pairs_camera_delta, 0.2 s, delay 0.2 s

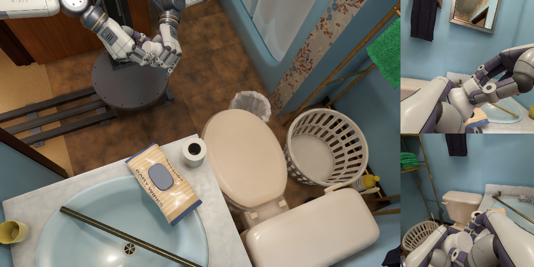R -156 -243 869, 55 6 83, 43 83 -35, 30, tips 32 24 123, 21 72 125, 4 65 124, -10 43 56, -22 42 51. L -147 -201 911, -56 80 21, -59 -56 57, 11, tips 17 -9 124, 20 -37 114, 5 -31 95, -9 -26 92, -37 -67 113. Base. Camera 1826, 7 -34 -94

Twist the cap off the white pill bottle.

R: position x=+2 y=+0 z=-3 rotation rx=-1.4 ry=+0.1 rz=-1.6 grip=-12 thumb thumb_x=-22 thumb_y=+45 thumb_z=-21 index index_x=+0 index_y=-26 index_z=-8 middle middle_x=+2 middle_y=-18 middle_z=-9 ring ring_x=+0 ring_y=+0 ring_z=+0 little little_x=+1 little_y=-1 little_z=+1 | L: position x=-3 y=+0 z=+3 rotation rx=+0.6 ry=+0.5 rz=+0.8 grip=-11 thumb thumb_x=-1 thumb_y=-7 thumb_z=+2 index index_x=-1 index_y=+8 index_z=-5 middle middle_x=+0 middle_y=+6 middle_z=-12 ring ring_x=+1 ring_y=+5 ring_z=-11 little little_x=+0 little_y=+0 little_z=+0 | base forward=+0 left=+0 turn_left=+0.0
